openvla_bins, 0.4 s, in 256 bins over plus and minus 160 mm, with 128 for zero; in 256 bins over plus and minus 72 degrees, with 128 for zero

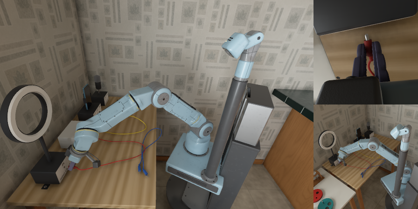R -364 267 679, -48 82 31, -1 -36 93, 10. Base. Camera 631, 5 -87 -49

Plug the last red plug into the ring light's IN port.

116 128 127 128 128 128 0 128 128 128
